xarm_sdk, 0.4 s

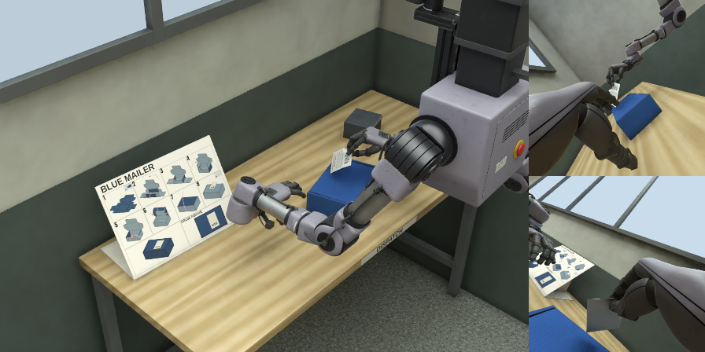R 493 -205 198, 68 41 -61, 53 31 79, 0, tips 15 41 124, 21 50 125, 5 51 124, -11 48 121, -28 49 110. L 501 85 132, -2 -58 -81, 3 81 -58, 90, tips 15 6 124, 25 -99 125, 5 -99 125, -15 -99 121, -38 -94 107. Base. Camera -584 1384 1451, 55 -60 -58, -74 -67 -1
right.set_servo_cartesian([492.7, -205.5, 197.9, 127.9, -0.5, 120.5])
right.set_gripper_position(0)
right.move_thumb(14.9, 41.0, 123.8)
right.move_index(20.7, 50.2, 125.5)
right.move_middle(5.0, 51.3, 124.1)
right.move_ring(-10.9, 48.2, 121.2)
right.move_little(-28.4, 48.9, 109.5)
left.set_servo_cartesian([501.0, 84.7, 132.4, -144.5, 0.4, 177.9])
left.set_gripper_position(796)
left.move_thumb(14.8, 5.8, 124.4)
left.move_index(25.3, -99.2, 125.4)
left.move_middle(5.0, -99.2, 125.3)
left.move_ring(-15.4, -98.9, 121.4)
left.move_little(-38.1, -94.4, 107.0)
base.move(0.0, 0.0, 0.0)

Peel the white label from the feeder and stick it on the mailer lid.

right.set_servo_cartesian([493.4, -203.0, 186.9, 127.9, -0.5, 122.0])
right.move_thumb(17.4, 48.3, 121.6)
right.move_index(19.6, 42.2, 122.3)
right.move_middle(5.0, 47.5, 121.3)
right.move_ring(-11.1, 47.4, 121.1)
right.move_little(-28.3, 48.8, 109.5)
left.set_servo_cartesian([501.1, 84.9, 132.4, -144.4, 0.3, 177.8])
left.set_gripper_position(801)
left.move_thumb(14.9, 6.5, 124.4)
left.move_index(25.3, -99.1, 125.5)
left.move_middle(5.0, -99.3, 125.3)
left.move_ring(-15.6, -98.4, 121.4)
left.move_little(-38.1, -97.0, 105.7)
base.move(-0.1, 0.1, 0.0)
